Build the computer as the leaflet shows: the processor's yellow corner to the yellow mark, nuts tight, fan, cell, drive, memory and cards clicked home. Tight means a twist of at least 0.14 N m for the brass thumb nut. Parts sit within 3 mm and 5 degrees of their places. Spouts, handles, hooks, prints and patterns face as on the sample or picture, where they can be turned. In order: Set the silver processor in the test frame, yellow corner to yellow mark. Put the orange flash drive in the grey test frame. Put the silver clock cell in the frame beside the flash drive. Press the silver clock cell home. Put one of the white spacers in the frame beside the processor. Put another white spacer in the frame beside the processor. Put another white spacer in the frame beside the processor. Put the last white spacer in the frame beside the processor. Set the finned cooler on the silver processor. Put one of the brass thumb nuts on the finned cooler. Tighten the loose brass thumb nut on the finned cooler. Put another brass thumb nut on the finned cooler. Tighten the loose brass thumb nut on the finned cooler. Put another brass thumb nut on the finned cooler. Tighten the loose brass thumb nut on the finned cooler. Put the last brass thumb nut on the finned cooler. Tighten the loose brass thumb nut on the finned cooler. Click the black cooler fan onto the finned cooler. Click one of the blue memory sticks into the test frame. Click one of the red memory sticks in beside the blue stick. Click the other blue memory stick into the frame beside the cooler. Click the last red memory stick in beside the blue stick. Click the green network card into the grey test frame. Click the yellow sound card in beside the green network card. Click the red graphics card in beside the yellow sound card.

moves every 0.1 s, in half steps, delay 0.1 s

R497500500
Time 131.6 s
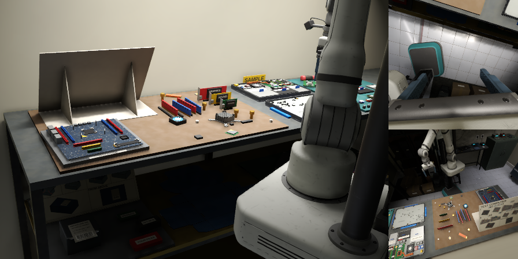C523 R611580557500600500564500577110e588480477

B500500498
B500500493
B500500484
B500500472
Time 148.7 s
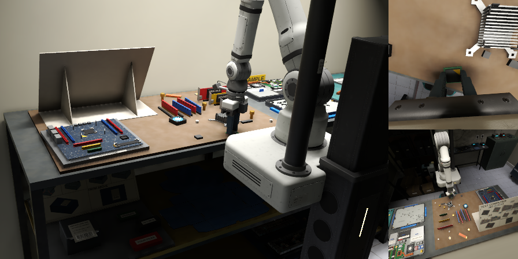C523 R545643583500600500558500582029e557493565

R490466496500492500500
R476466493500482500500
R449476489500468500500
R422488482500452500500
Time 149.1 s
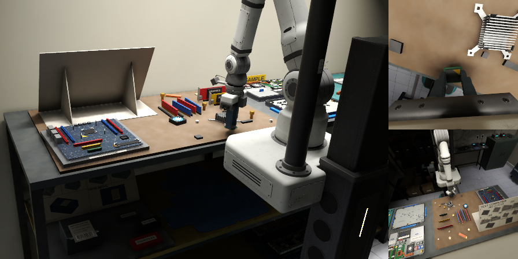C523 R542637582500600500552500585029e559489558

R398492478500436500500
R385492474500426500500
R379492472500422500500
R377492472499422501500
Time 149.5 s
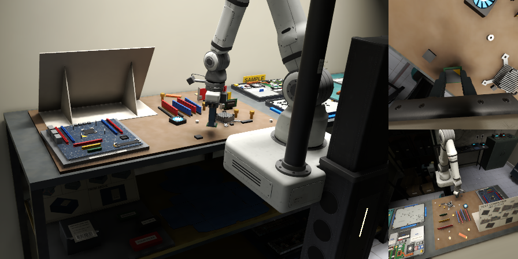C523 R522635578501600500511500599029e550490552

R378492473499422501500
R378492473499422501500
R377492472500422503500
R377490472500422503500
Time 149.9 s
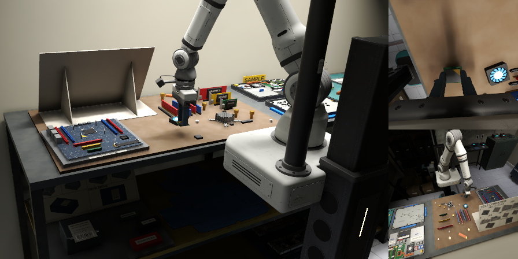C523 R495633572501600500454500589029e538494547

R378490473500422500500
R378492473500422500500
R378492473500422500500
R378492473499422501500
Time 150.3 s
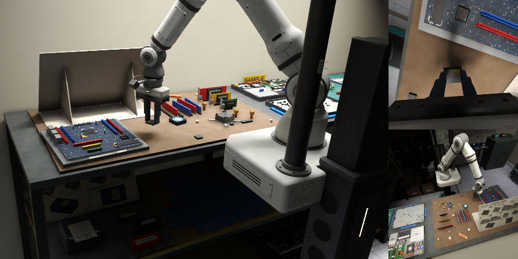C523 R469631566501600500412500548029e525501543

R378490473500422503500
R379492472500422503500
R384492473500424500500
R389492476500428500500
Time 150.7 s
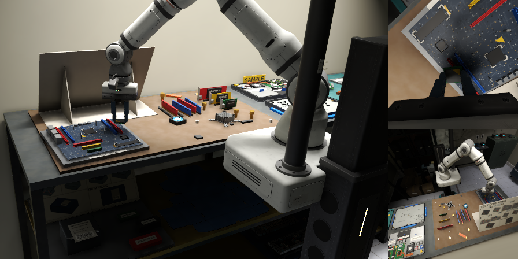C523 R442629560500600500400500491029e513512540

R408496480500442503500
R432504487500458503500
R460514492499474501500
R482522496500488500500
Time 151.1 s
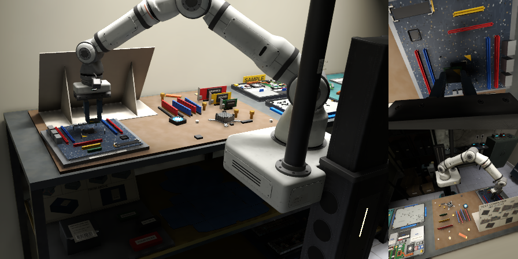C523 R423629556500600500414500450029e503525537

R494520500
R500514500
hold
hold
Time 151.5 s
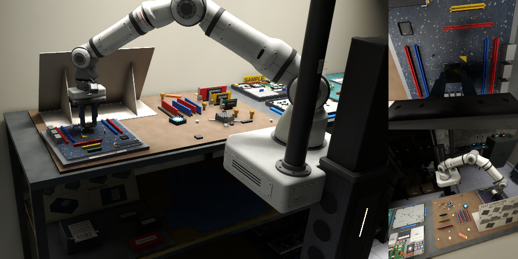C523 R420633555500600500417500445029e500529537

hold
R500502500
R500506500
R501510499
R501512499
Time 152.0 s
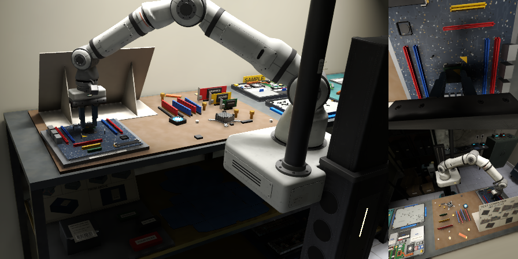C523 R420634555500600500416500445029e500530538

R500512497
R499510499
R500508500
R500506500
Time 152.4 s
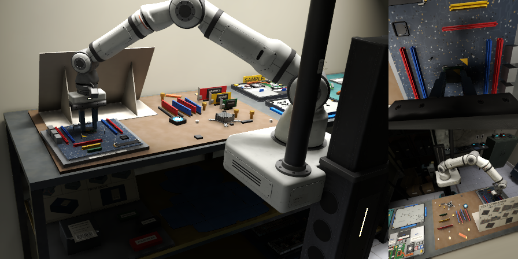C523 R420637555500600500416500445029e499531538

hold
R500502500
hold
hold
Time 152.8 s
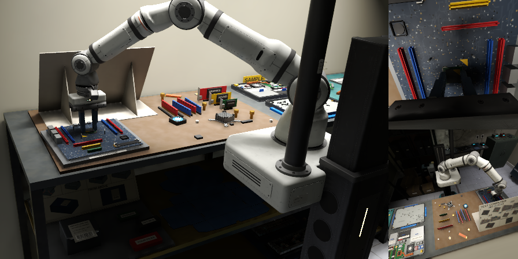C523 R420638555500600500416500445029e499532538

R500500500499500499510
R500500500499500499508
hold
hold
R501500499
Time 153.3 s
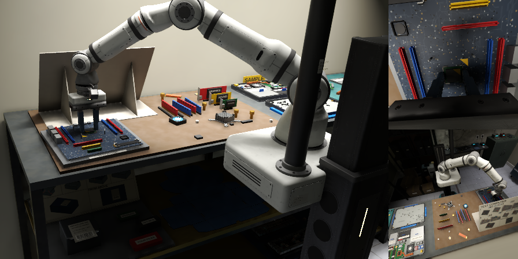C523 R420638555501600499416500445037e499532538

R501490499
R500474500
R503452503501502501500
R510440507500506500496
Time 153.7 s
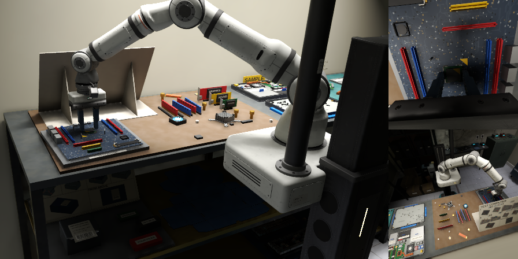C523 R420635555501600499416500445037e500531538

R526448520500518500500
R544466535500532500500
R567482554500548500500
R583490567500562500500
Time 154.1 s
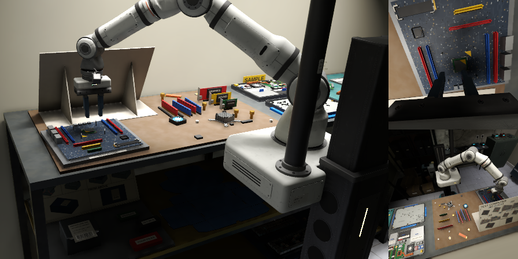C523 R425625559500600500410500457033e506522539

R593494574500568500500
R596494577500570500500
R597494578500572500500
R597494578499572499500
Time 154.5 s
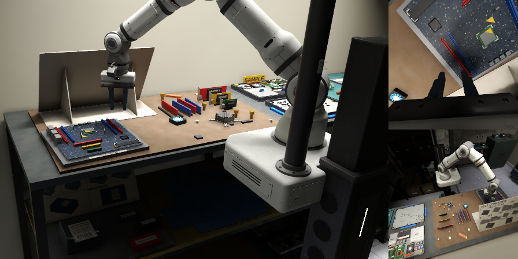C523 R445623574499600500400499504033e517511546

R596496577500572497500
R596496577501572499500
R596494577501570499500
R596492580500570500500
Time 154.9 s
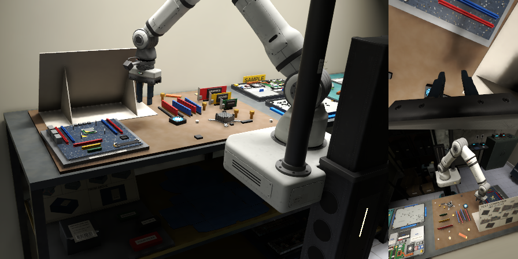C523 R465622591499600500417500556033e528504554

R591494581500570500500
R584496583501566499500
R565500588500558497500
R541504599500548500500
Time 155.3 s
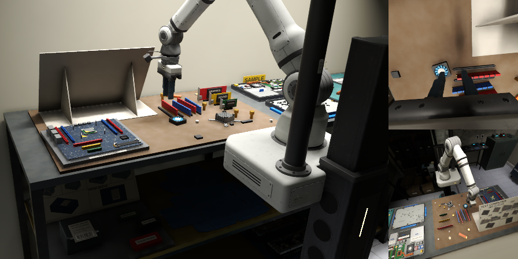C523 R485621608499600500456500590033e539500561

R517508609500536500500
R498510616501528499500
R487512622501524499500
R484514622500522500500
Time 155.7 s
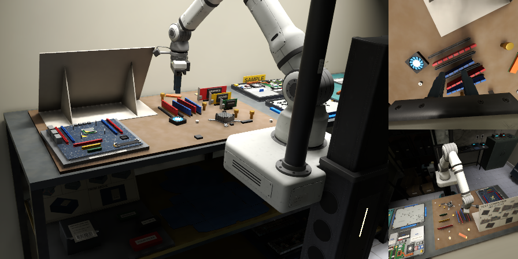C523 R491622631500600500484500599033e540508574

R484512622500522500500
R484512622503520500500
R484512616503520500500
R486512606501520501500
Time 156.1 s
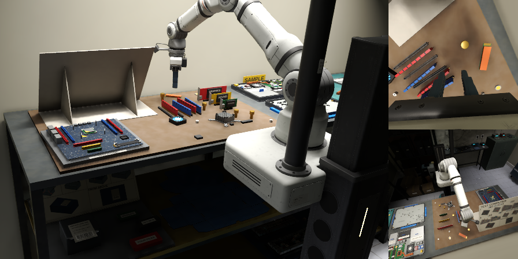C523 R488625658500600500500500600033e537527589

R488518584501514501500
R492526559501510501500
R493532533
R496536513
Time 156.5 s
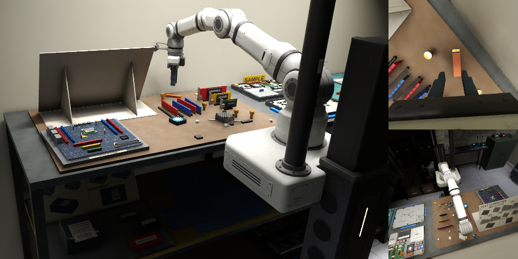C523 R486629676500600500512500599033e535550600

R497528503
R500518500
hold
hold
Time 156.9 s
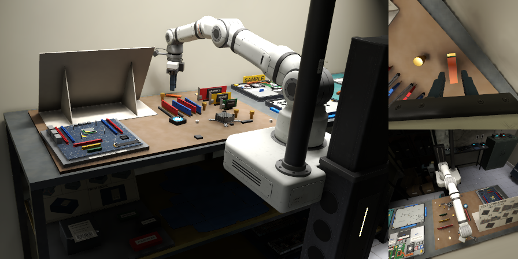C523 R485636678499600500512500599033e534556601

hold
hold
R500506500
R500516500
R501528499
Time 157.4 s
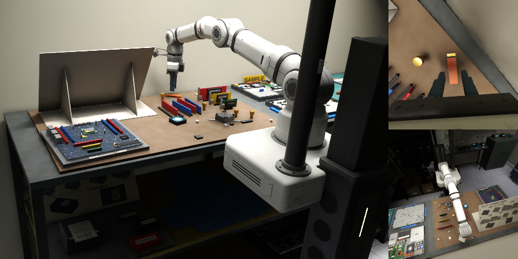C523 R485636678499600500512500599033e534556601

R500534497499502499500
R500528497
R500516500501500499500
R501506499
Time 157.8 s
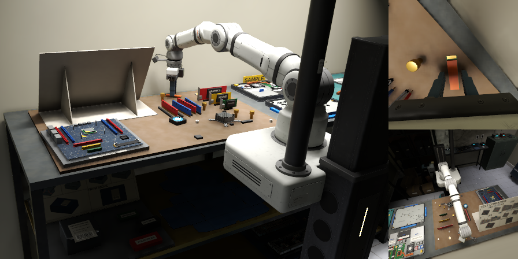C523 R485643678500600499513501599033e534560602

R501502499
hold
R500502500500500500467
R500500500
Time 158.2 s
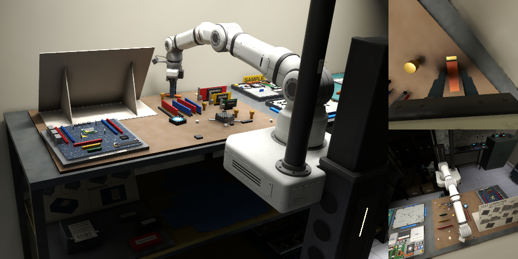C523 R485644678500600500513500599033e534560602

hold
hold
hold
hold
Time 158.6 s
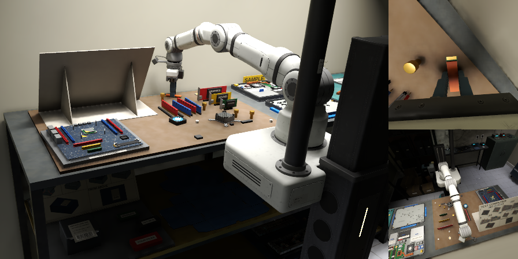C523 R485644678500600500513500599019e534560602

hold
hold
R500486500
R501472499
R503456491
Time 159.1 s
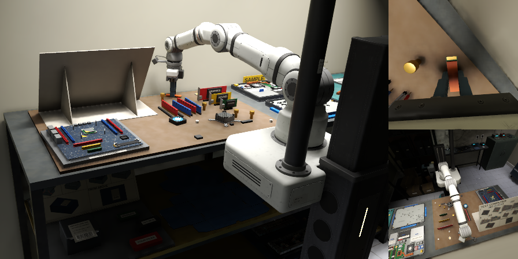C523 R485643678500600500513500599018e534560602

R504450482
R511460460500498500500
R519476435500496500500
R527484409500494500500
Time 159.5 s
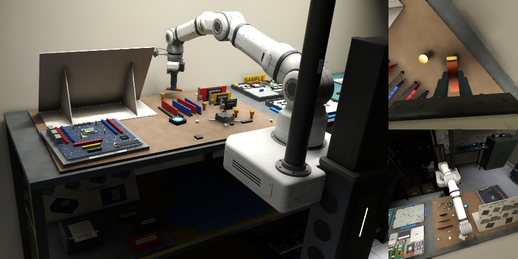C523 R486634674500600500513500599018e535547599

R529486391497492500500
R524490381497492500500
R517492380499490499500
R499494378499486499500
